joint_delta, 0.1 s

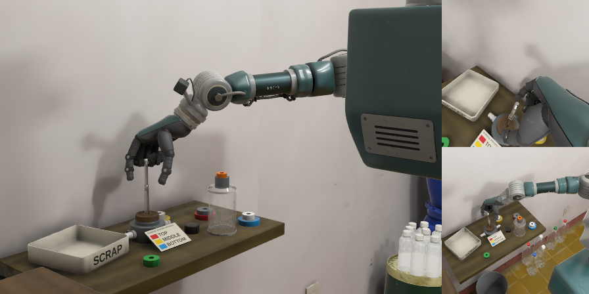R joints 81 28 -90 91 -111 44 -125, 594 92 131, -14 37 -92, 92 38 1, 38, tips 15 10 124, 15 83 126, 7 43 74, -10 40 66, -21 39 60. Torso joints 730. Base. Camera -334 798 412, 70 -69 -19, -70 -71 0

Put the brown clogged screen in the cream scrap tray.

R462497488482470462496499t500500500i500500500m500500499r500500500l500500500 B500500500
